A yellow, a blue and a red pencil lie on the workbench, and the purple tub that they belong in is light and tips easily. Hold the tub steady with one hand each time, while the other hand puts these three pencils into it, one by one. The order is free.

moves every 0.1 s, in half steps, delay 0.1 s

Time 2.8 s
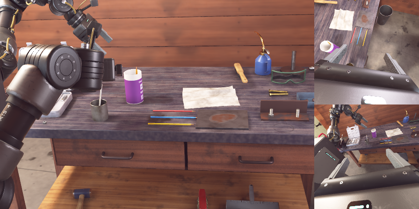C525 R456591488489535593599506509110e421603390 L449619627565576503491512401110e360578664

hold
L498504508e490504502
L493512520498500498500e472514503
L488524542498502496500e442524501
L481536561496502494500e418542502
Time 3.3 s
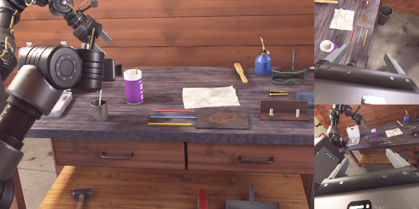C525 R456591488489535593599506509110e421603390 L448622631566575502490512401110e354581664

L474548581494502492500e404562500
L472558595494502490500
L471568603494502490500
L471572607492502490500
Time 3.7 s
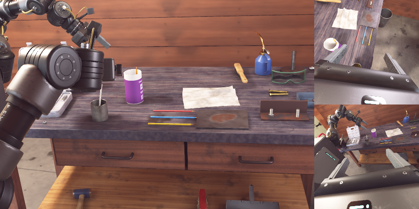C525 R456591488489535593599506509110e421602390 L443633649571570498489509401110e335594663

L473572607492502492500
L475572607494502492500
L479574605494502490500
L485576605494502490500
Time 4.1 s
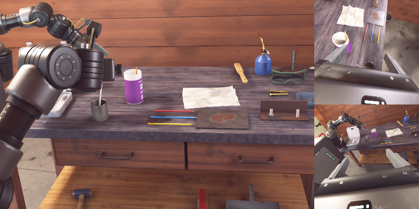C525 R456591488489535593599506509110e421603390 L438648671576565493487504401110e325606661

L491576602494502490500e508544506
L500580600494502490500e525546513
L512578589494502492500e543542518
L527574575496502494500
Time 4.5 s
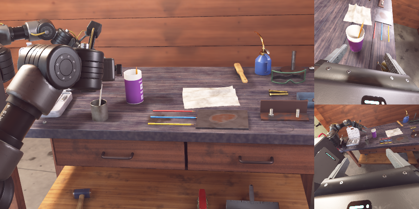C525 R456591489489535593599506509110e421603390 L438664691580559489485501401110e330615663

L534562556498500494500
R500500498 L531544533
L521524515
L510508504
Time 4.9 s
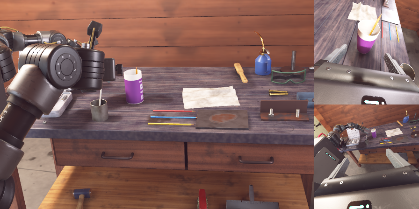C525 R456591489489535593599506509110e421603390 L443674700581557488485500401110e338619666

hold
hold
hold
L510504498498500500500
L522510497498500500484
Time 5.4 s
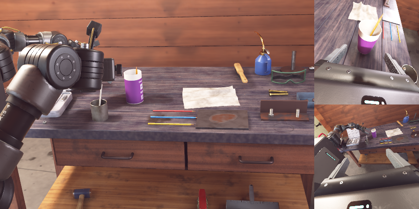C525 R456591488489535593599506509110e421603390 L444674700581557488485500401110e340619667

L542520494
L556526492
L564530491
L564530491
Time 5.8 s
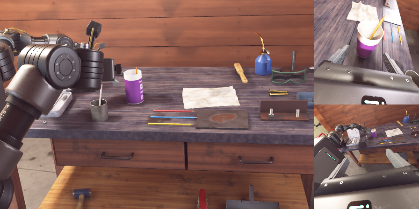C525 R456591488489535593599506509110e421603389 L453678699581557487485499401094e349621669

L554526492e550516506
L542520494
L528512495
L516508497
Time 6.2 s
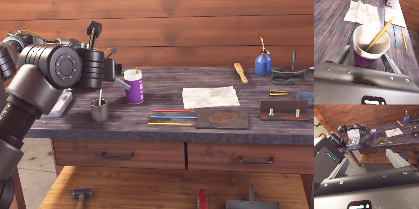C525 R456591488489535593599506509110e421602389 L464684697581557488485500401094e358624669

L508504498
hold
hold
L498498500500500500477
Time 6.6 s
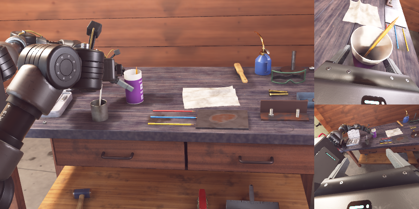C525 R456591488489535593599506509110e421602389 L466684697581557488485500401094e359624670

hold
hold
L500500498
hold
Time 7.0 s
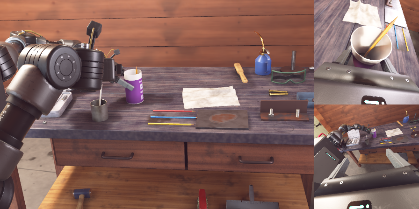C525 R456591488489535593599506509110e421602389 L465684697581557488485500401076e358624670

hold
L500500500500500500494
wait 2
L500494498
L500486494
L505470478500504500500
L508458460500508500500
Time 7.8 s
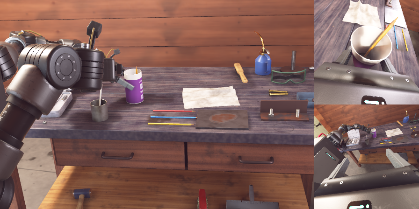C525 R456591489489535593599506509110e421603389 L466683696581557488485500401076e357623670

L513450433500512500500
R500502498 L518452413500514500500e486496497
R504512502 L523458397500518500500e496498500
R510528508498502500500 L523470389500522500500e504496500
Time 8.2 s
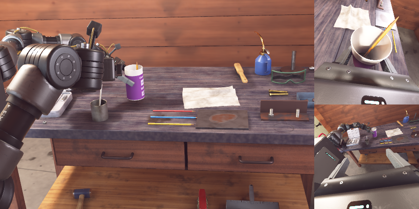C525 R456591488489535593599506509110e422603390 L469673682580557481477500403076e355621670

R521552519498504500500 L523480385500522500500e514494503
R529574525496506498500 L523484385500522500500e522498503
R535592530496506498500 L523488385498522500500e524498501
R539600532494508498500 L523492385498522500500e536496504
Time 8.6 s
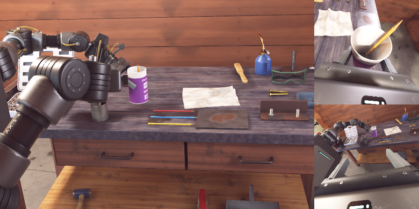C525 R461603493492537593600505506110e424610392 L473669658576557469462500407076e359620670

R540604536494508498500 L523494385500522500500e538496502
R538606538494508498500 L523498383500522500500
R538606538494508500500 L523500383500522500500
R538604540494508500500 L521500383500522500500
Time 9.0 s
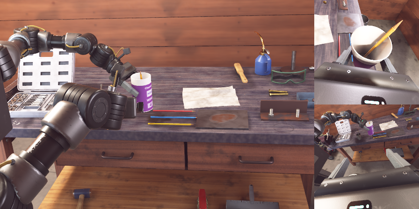C525 R469625500497541591600504501110e427620397 L478668634571557458449500414076e369619670

R538602540494508498500 L521502385500522500500
R538600542496508498500 L523504385498522500500
R538600544494508498500 L523506385498522498500
R538600546494508498500 L521508387500520498500
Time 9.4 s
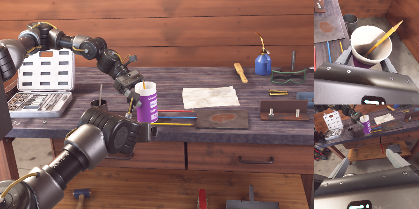C525 R477646509502544590600503496110e430629405 L483669610563557447436500423076e384615669

R538600550494508498500 L521510387500520500500
R536598552494508498500 L521512385500522500500
R536594556494508498500 L521514385500522500500
R535590562496508498500 L521516387500522500500
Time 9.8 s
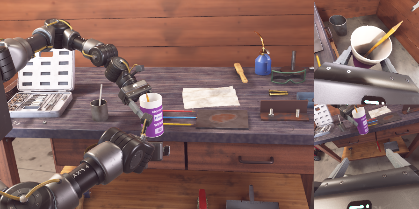C525 R483664518506547588600502492110e433635414 L487671590556557440427500432076e398613665

R529582563496506498500 L521518389500520500500
R525568561496506498500 L521522391500518500500
R518546549 L521522397500516500500
R511526533 L518520411500514500500
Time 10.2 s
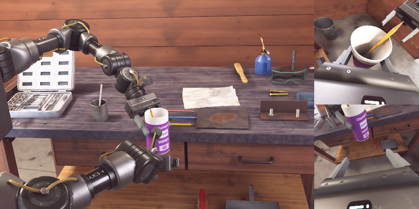C525 R490682532511550586599500488110e435642432 L492676564545557432417500445076e422614653

R505510514 L511516432e560486455
L506510456500504498500e539482468
R500498500 L503502480
hold
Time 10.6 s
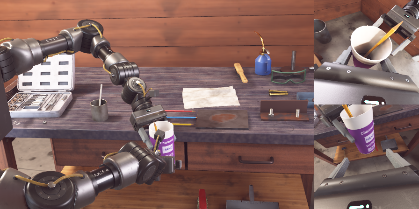C525 R491684535511550586599500487110e436643434 L495679551541557429414500450076e431613646

L500500502
hold
R500500500
R502504508
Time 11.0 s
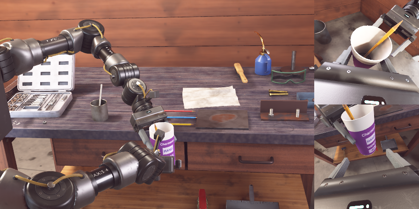C525 R491684535511550586599500487110e436643434 L495679552542557429414500450076e431613646

R501508520500500500484
R504514540
R508520556
R509526564
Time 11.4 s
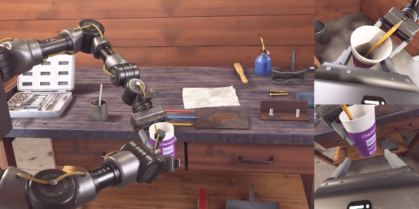C525 R492686539511550586599500487094e436643439 L495679551542557429414500449076e431613646

R507526562
R506520552
R504518542
R505512528
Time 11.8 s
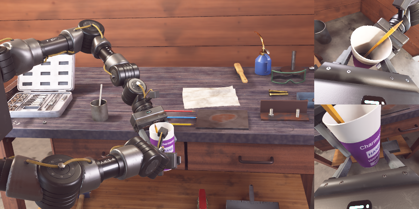C525 R493691551511550586599500487094e436643453 L495679552542557429414500449076e431613646

R503506518
R502502508
hold
hold
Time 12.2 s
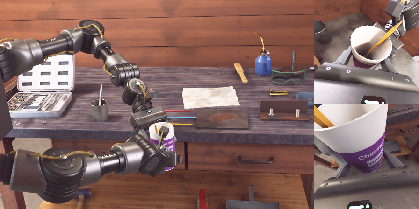C525 R494693556511550586599500487094e436642460 L495679552542557429414500450076e431613646

R500500498500500500477
hold
hold
hold
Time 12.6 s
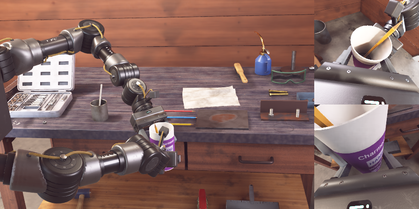C525 R494693556511550586599500487076e436642460 L495679551541557429414500450076e430613646

hold
hold
R498498500500500500494
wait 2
L500500500500500500526
hold
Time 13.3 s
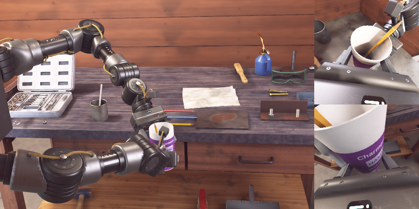C525 R494693556511550586599500487076e436642460 L495679552541557429414500450076e430613646

hold
L500500498
hold
L498498502
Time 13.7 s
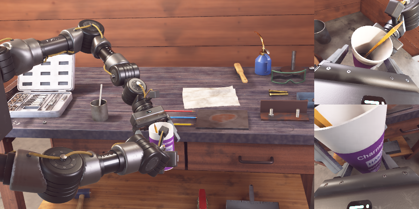C525 R494693556511550586599500487076e436642460 L495679551541557429414500450102e431613646

L496496508
L489490520
L481484531500500500460
L470476549500498500460
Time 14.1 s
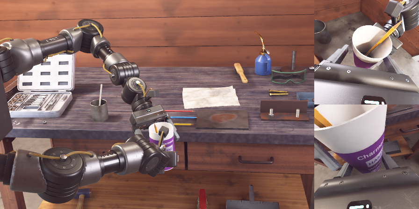C525 R494693556511550586599500487076e436642460 L493678554541557429414500450102e427612649

L465472567500496500460
L464472586500492502460
L470476601502486502460
L477484611502478504473
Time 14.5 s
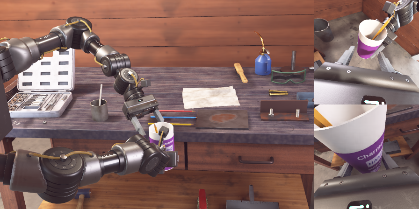C525 R494693556511550586599500487076e436642460 L487673569544557431416499446056e411611660

L487492622504470504500
L494500630504466506500
L500506630504466506500
L504510632504466506500
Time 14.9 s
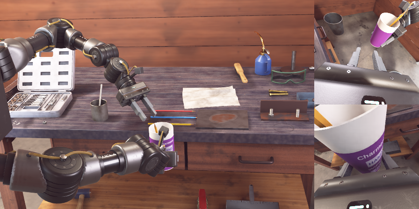C525 R494693556511550586599500487076e436642460 L484672594556560443429498429036e392614667

L506512630504466504500
L506514630504466504500
L506518632504466506500e456512506
L506522630504466506500e466512502
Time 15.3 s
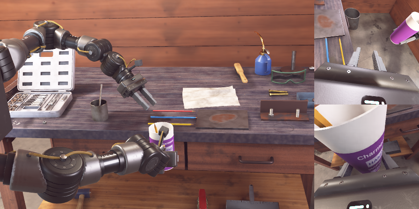C525 R494693556511550586599500487076e436643460 L485674621565564459448498415036e381616669

L506526630506466506500e474510503
L508530628506466504500e484506501
L507538622504466504500
L507548610504470504500
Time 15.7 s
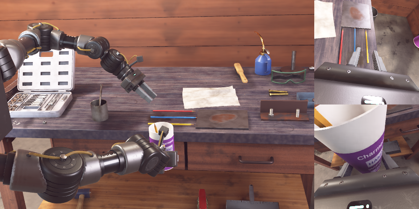C525 R494693556511550586599500487076e436643460 L487680648570567477470499405036e377617670

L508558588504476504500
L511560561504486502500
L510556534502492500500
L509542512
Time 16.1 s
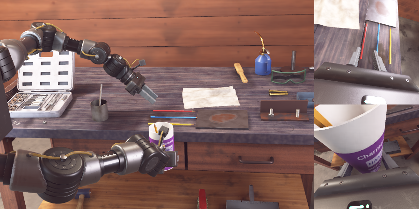C525 R494693556511550586599500487076e436643460 L488691665571569488483500401036e382617669

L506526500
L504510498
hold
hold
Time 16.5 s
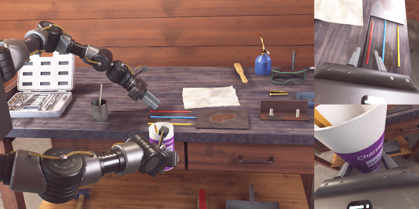C525 R494693556511550586599500487076e436643460 L490696666572569489485500401036e385617669

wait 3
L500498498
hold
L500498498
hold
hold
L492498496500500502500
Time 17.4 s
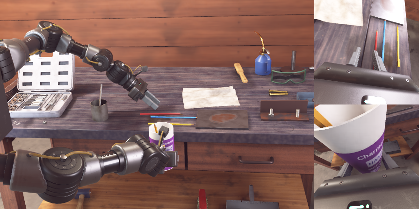C525 R494693556511550586599500487076e436643460 L490696665572569489485500401036e385617669

L484494491500498504500
L471492485502498506500
L461494478502498510500
L453498476502498510500
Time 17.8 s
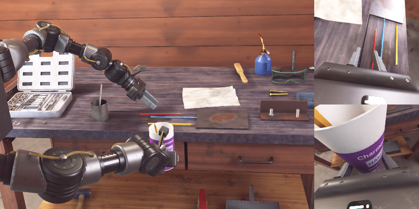C525 R494693556511550586599500487076e436643460 L487695664570571490485500401036e382617669

L455504476502496510500
L465506480502498508500
L479506487500498506500
L490504494
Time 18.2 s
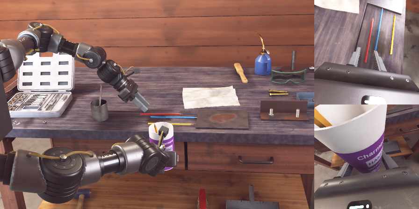C525 R494693556511550586599500487076e436643460 L478696659565576492487500401036e375617670

L496502498500500502500
hold
hold
hold
L502504498
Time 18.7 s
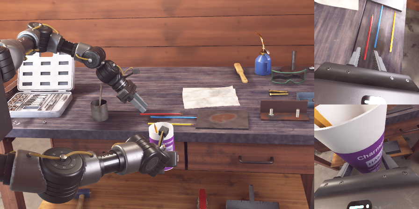C525 R494693556511550586599500487076e436643460 L477696659564576492488500401036e375617670

L504508498
L504510498
L504510498500500500490
L504510500
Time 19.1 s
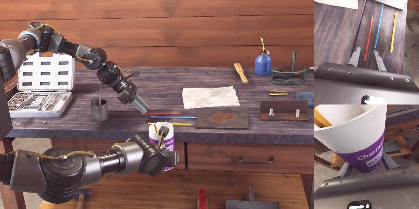C525 R494693556511550586599500487076e436643460 L478698658564576492488500401036e377617670

L504510500
L504510500
L502510498
L502506498
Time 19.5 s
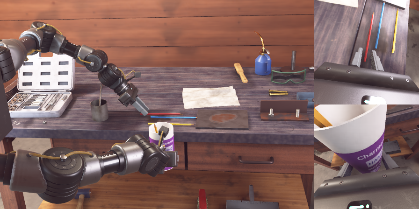C525 R494693556511550586599500487076e436643460 L478700659564577492488500401026e379617670

L500506500
L500506500
L500506500
L500500500
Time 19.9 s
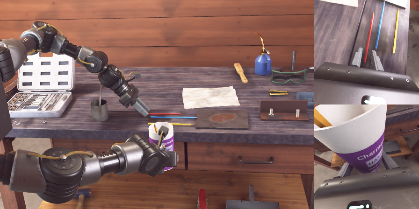C525 R494692556511550586599500487076e436643460 L479701658564576492488500401026e380617670

hold
hold
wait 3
L500500500500500500474
hold
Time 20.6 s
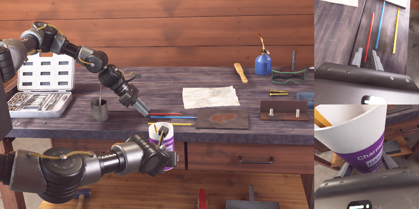C525 R494693556511550586599500487076e436643460 L479701659564576492488500401026e380617670

hold
L500500498
hold
hold
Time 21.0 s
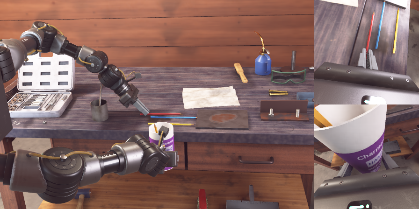C525 R494693556511550586599500487076e436643460 L479701658564576492488500401005e380617670

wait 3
L498502500
hold
hold
L498492500
L498480500498498502500
L502452496494492504500
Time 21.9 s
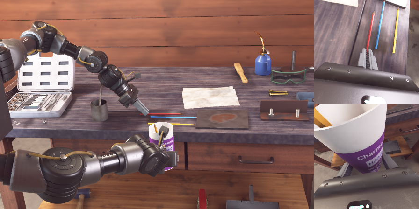C525 R494693556511550586599500487076e436643460 L478700659564577492488500401005e379617670

L502430492488486507500
L501412486479478513500
L501406480473470517500
L503406472469464521500
